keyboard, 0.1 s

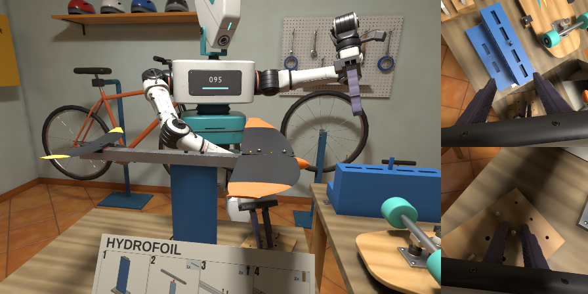R 151 550 765, 14 82 -56, -97 0 -25, 26. L 403 107 791, 11 94 -33, -47 -25 -85, 72. Base. Camera 588, 0 27 96, 100 -1 0

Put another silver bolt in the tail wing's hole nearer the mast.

R> f1
